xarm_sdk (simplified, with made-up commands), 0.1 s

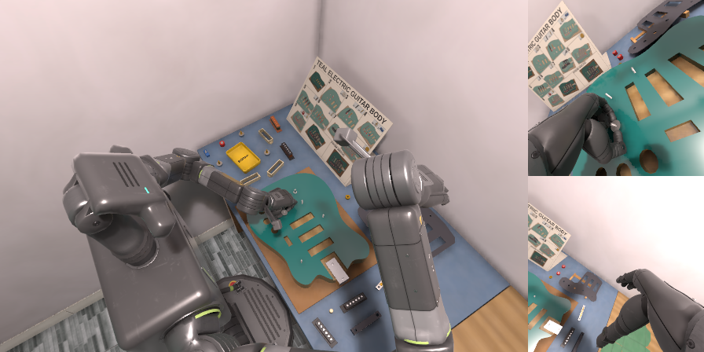R 446 -182 1339, 0 0 -100, 100 0 0, 96, tips 15 -12 123, 21 106 124, 4 106 125, -13 107 122, -28 104 102. L 366 122 869, 0 0 -100, -100 -10 0, 8, tips 18 -30 107, 18 -62 108, 7 -43 74, -10 -40 66, -22 -39 59. Base. Camera 126 -319 1890, 21 50 -84, 86 -51 -9
right.set_servo_cartesian([446.1, -182.4, 1339.3, -180.0, -0.1, 90.0])
right.set_gripper_position(850)
right.move_thumb(14.9, -12.0, 123.1)
right.move_index(21.1, 105.6, 124.2)
right.move_middle(3.9, 106.3, 125.3)
right.move_ring(-12.5, 106.7, 121.6)
right.move_little(-28.2, 104.4, 102.2)
left.set_servo_cartesian([365.8, 121.5, 869.0, -179.9, 0.0, -84.3])
left.set_gripper_position(72)
left.move_thumb(17.5, -29.5, 106.6)
left.move_index(17.9, -62.2, 108.4)
left.move_middle(6.6, -43.1, 73.9)
left.move_ring(-9.8, -40.1, 65.9)
left.move_little(-21.6, -38.9, 59.2)
base.move(0.0, 0.0, 0.0)

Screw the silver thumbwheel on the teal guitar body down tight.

right.set_servo_cartesian([446.1, -182.3, 1339.3, -180.0, -0.1, 90.0])
left.set_servo_cartesian([366.9, 121.4, 868.1, -180.0, 0.1, -95.1])
left.set_gripper_position(69)
left.move_thumb(18.0, -30.3, 105.1)
left.move_index(18.9, -59.2, 106.3)
left.move_middle(6.6, -43.2, 72.9)
left.move_ring(-9.9, -40.1, 65.3)
left.move_little(-21.0, -38.9, 59.0)
